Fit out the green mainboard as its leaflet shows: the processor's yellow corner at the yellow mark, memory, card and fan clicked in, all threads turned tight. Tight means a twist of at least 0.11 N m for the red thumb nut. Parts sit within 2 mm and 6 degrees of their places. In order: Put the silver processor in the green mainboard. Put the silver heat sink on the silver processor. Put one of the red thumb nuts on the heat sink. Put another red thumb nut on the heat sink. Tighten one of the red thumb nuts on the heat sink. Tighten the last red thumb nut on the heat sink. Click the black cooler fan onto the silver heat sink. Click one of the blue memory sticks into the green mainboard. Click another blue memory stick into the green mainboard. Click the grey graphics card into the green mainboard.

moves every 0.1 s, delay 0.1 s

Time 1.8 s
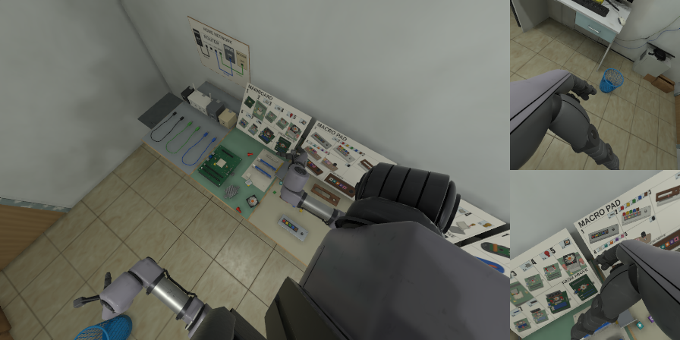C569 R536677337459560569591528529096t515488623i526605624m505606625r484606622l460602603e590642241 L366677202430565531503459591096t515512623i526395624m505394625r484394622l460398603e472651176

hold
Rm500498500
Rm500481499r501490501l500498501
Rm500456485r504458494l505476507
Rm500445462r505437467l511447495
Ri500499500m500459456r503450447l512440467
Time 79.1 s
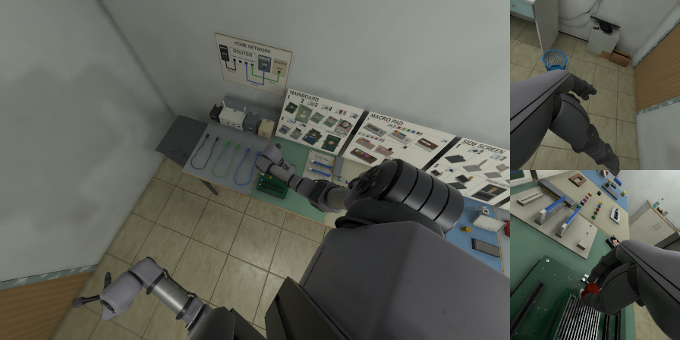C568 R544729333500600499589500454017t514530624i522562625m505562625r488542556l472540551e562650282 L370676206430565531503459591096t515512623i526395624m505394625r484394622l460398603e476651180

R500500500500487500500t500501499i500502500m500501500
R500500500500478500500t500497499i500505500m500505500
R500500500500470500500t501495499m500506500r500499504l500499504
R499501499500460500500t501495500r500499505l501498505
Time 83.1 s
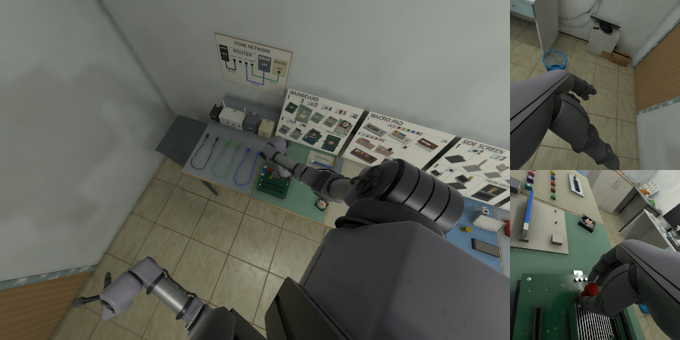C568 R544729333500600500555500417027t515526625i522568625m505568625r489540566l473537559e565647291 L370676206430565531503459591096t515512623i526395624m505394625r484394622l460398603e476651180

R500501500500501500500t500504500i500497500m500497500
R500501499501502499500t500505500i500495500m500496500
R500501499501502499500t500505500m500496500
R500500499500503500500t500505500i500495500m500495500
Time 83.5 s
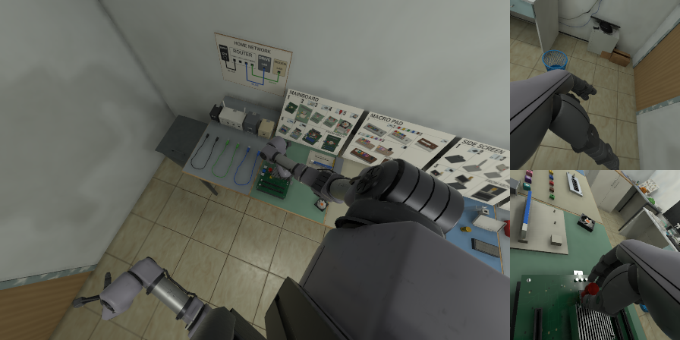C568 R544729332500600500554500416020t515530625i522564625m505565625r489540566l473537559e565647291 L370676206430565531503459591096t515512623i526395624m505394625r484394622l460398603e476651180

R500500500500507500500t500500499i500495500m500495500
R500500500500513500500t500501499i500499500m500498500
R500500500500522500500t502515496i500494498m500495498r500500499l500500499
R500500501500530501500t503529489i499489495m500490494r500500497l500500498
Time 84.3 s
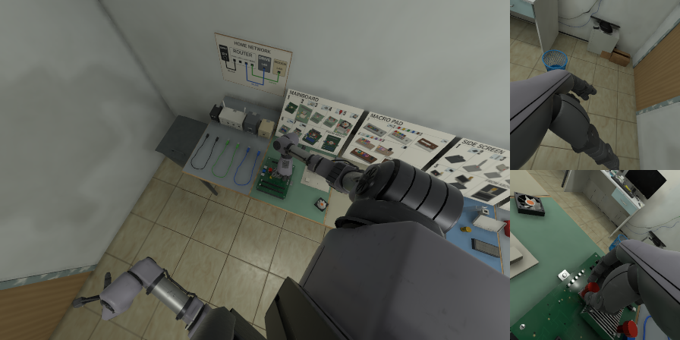C568 R544730332501600501479501402013t515534624i522561625m505561625r489540562l473537556e578642297 L370676206430565531503459591096t515512623i526395624m505394625r484394622l460398603e476651180

R500500499500552501500r500500497l500500498
R500499499500553501500
R500499499501552501500r500501497l500501498
R499500499501552501500
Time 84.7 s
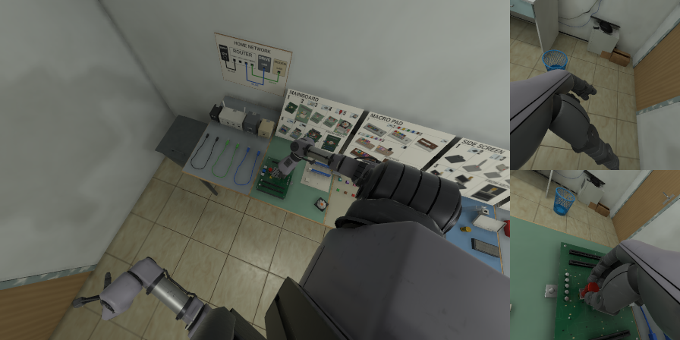C568 R545730332501600500412501452013t514533624i522561625m505561625r488541558l473538554e601632294 L370676206430565531503459591096t515512623i526395624m505394625r484394622l460398603e476651180

R499500499501551501500
R500500500501549501500r500501498l500501498
R500500500501546501500
R500500500501540500500
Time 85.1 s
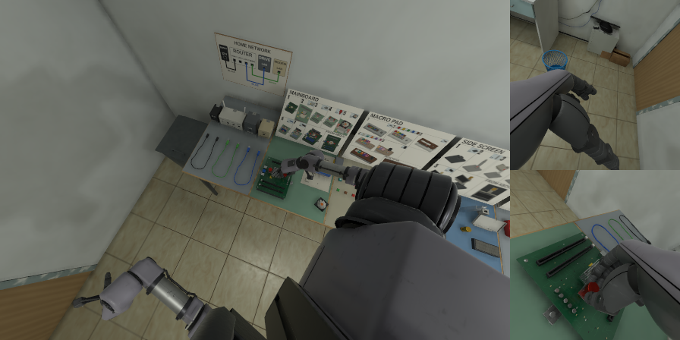C568 R545730332501600499401501516013t514534624i522561625m505561625r488542556l473539552e609630285 L370676206430565531503459591096t515512623i526395624m505394625r484394622l460398603e476651180

R499499501501537500500
R499499501502536500500
R499499501502534500500
R499499501501535500500
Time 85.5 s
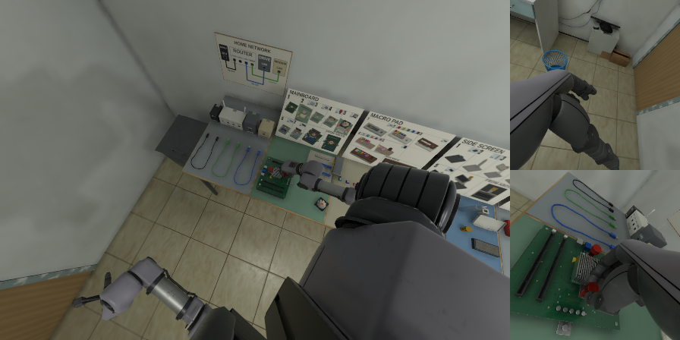C568 R544729332501600499424501565013t515534624i522561625m505561625r488542556l472539551e608635268 L370676206430565531503459591096t515512623i526395624m505394625r484394622l460398603e476650181

R499499501501537500500
R499499501501540500500
R499499501501543500500
R500499502501547500500
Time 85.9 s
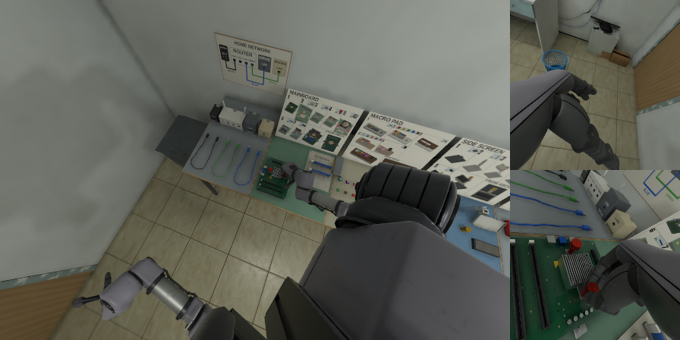C568 R544730332500600500478500598013t515534624i522561625m505561625r488542556l472539551e598641256 L370676206430565531503459591096t515512623i526395624m505394625r484394622l460398603e476651181

R500499502501551500500
R500499502501552500500
R500499502500553500500
R501499502500552500500
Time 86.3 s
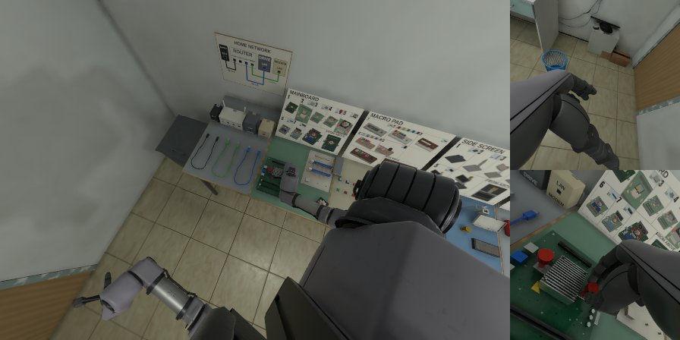C568 R544730332499600500552500586013t515533624i522561625m505561625r488542556l472539551e582648255 L370676206430564531503460591096t515512623i526395624m505394625r484394622l460398603e477651181

R501499502500552499500
R501499502499552499500
R501499502499552500500
R501499501499552500500
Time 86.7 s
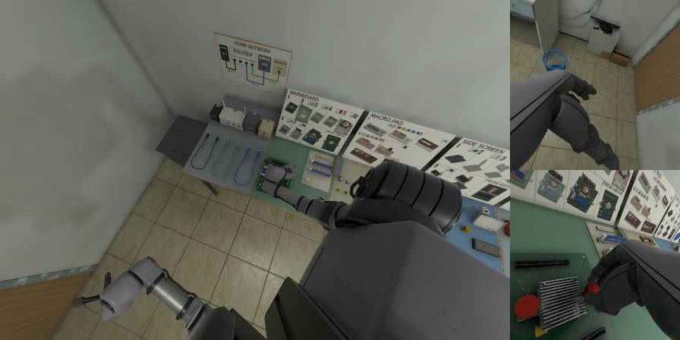C568 R543730338499600501593500536013t515533624i522561625m505561625r488542556l472539551e571651269 L373677208429564529501459591096t515512623i526395624m505394625r484394622l460398603e480651185

R502499501499551499500
R502499501499552499500
R502499500499540500500
R501499500499521500500
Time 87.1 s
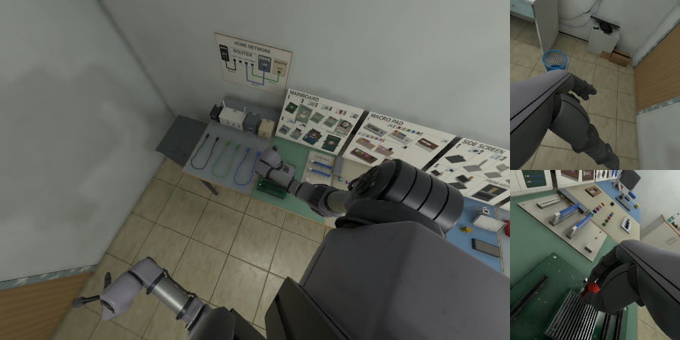C568 R543730338500600501591500459013t514533624i522561625m505561625r488542556l472539551e562650287 L373677208429564529501459591096t515512623i526395624m505394625r484394622l460398603e480651185

R501499500
hold
hold
R501499500500499500500t503518494i499491497m500492497
Rt500501500i500499500m500499500
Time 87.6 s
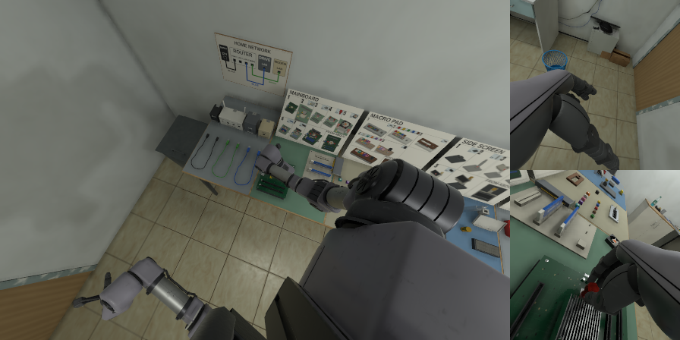C568 R543730338501600500589500454013t514533624i522561625m505561625r488542556l472539551e561650289 L373677208429565529501459591096t515512623i526395624m505394625r484394622l460398603e480651185

R501499500500498500500t500499500i500501500m500501500
R501499500500496500500
R500500500500492500500t500501499i500501499m500501499
R500500500500488500500t500500499i500501500m500501500
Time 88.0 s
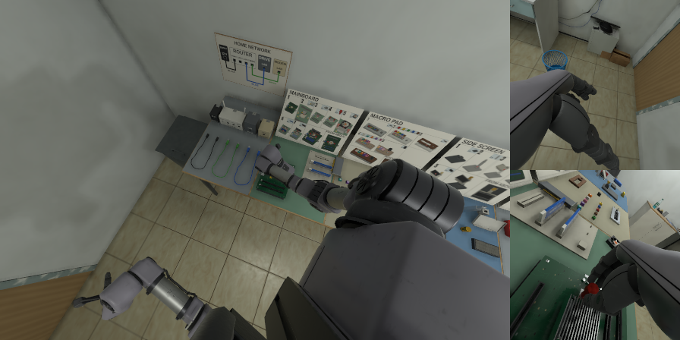C568 R544729333501600500590500456017t514530624i522563625m505563625r488542556l472539551e561650281 L370676206430565531503459591096t515512623i526395624m505394625r484394622l460398603e476651180

R500500500500479500500t500496499i500505500m500505500r500500501
R500500499500469501500t500495500m500506500r500499505l500499504
R499500499500460501500i500503500m500504500r500497506l500499505
R499500499500453500500t501499500m500501500r500498506l500500506
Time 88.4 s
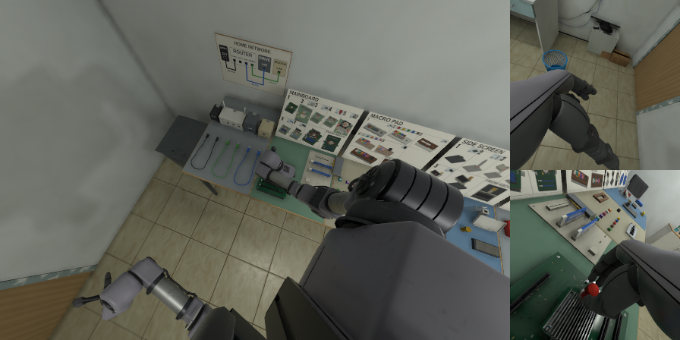C568 R544729332500600500600500491026t514526624i522567625m505568625r488541559l473538553e564651272 L370676206430565531503459591096t515512623i526395624m505394625r484394622l460398603e476651180

R499501499500448500500t501500500r500499505l500499505
R500501499501448500500r500500504
R501500500501447500500t500500501
R500500499500449500500
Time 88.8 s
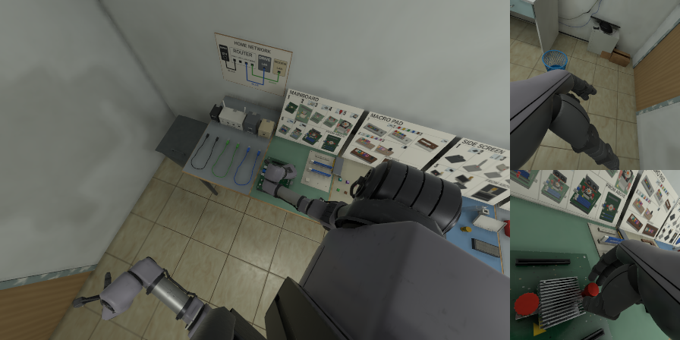C568 R544729332501600500579500562027t515526624i522567625m505568625r489540565l473537559e575650258 L370676206430565531503459591096t515512623i526395624m505394625r484394622l460398603e476651181

R500500499500448501500
R500500499500448501500
R501499500500448501500
R500499500500448502500
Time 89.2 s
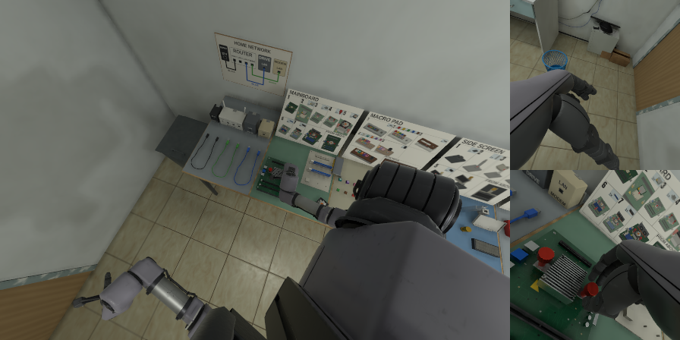C568 R544730332502600499513500599027t515526625i522567625m505568625r489540565l473537559e592644255 L370676206430565531503459591096t515512623i526395624m505394625r484394622l460398603e476651180

R500499500500454502500
R500500500500458501500
R500500500500461501500
R501499501500464501500
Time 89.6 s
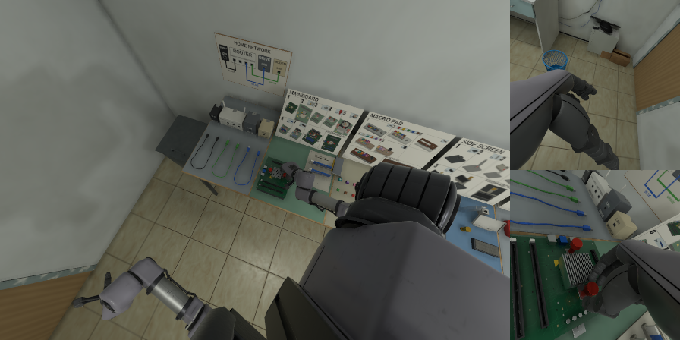C568 R544730332501600500448501585027t515526625i522567625m505568625r489540565l473537559e603638261 L370676206430565531503459591096t515512623i526395624m505394625r484394622l460398603e476651180

R501499501499466501500
R500499501499465500500
R500500500500464500500
R500500500500463500500
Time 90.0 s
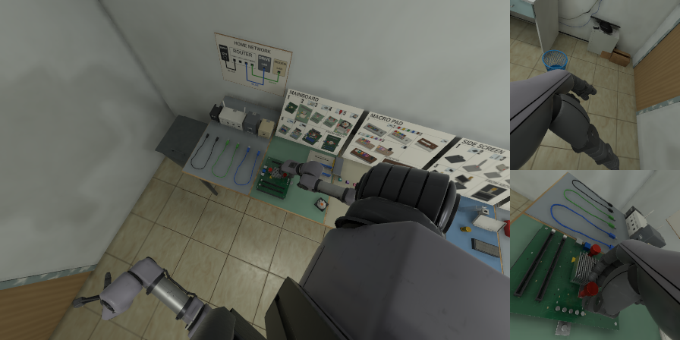C568 R544729332501600500416500555027t515526625i522567625m505568625r489540565l473537559e608634269 L370676206430565531503459591096t515512623i526395624m505394625r484394622l460398603e476651180

R500500500499461500500
R500499500499456500500
R500498501499452500500
R500499501499450500500
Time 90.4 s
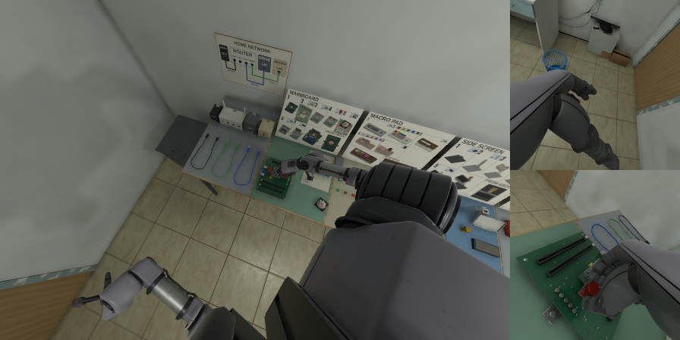C568 R545730332500600502401501489027t515526625i522567625m505568625r489540565l473537559e607630290 L370676206430565531503459591096t515512623i526395624m505394625r484394622l460398603e476651181

R500500501498449499500
R500500500498447499500
R500499501499448499500
R501500501499448499500
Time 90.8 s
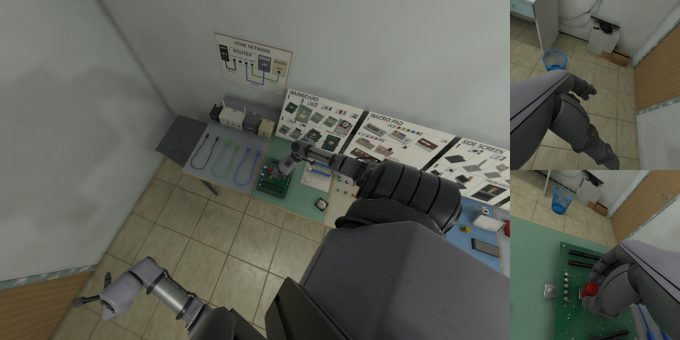C568 R544729332499600501429500430027t515526625i522567625m505568625r489540565l473537559e596635296 L370676206430565531503459591096t515512623i526395624m505394625r484394622l460398603e476651181

R501500500500448498500
R500500500500449498500
R500500500500448498500
R499500501500448498500
